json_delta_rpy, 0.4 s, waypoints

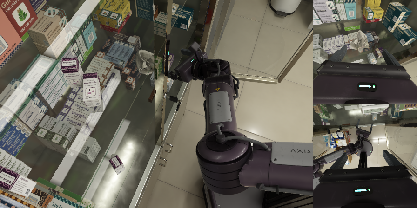R 476 -85 521, 0 0 -100, 0 -100 0, 110. L 571 -100 103, 80 -33 -50, -39 -92 0, 110. Camera 409 448 833, 18 -44 -88, -92 -38 0

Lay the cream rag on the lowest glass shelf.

{"done": true}
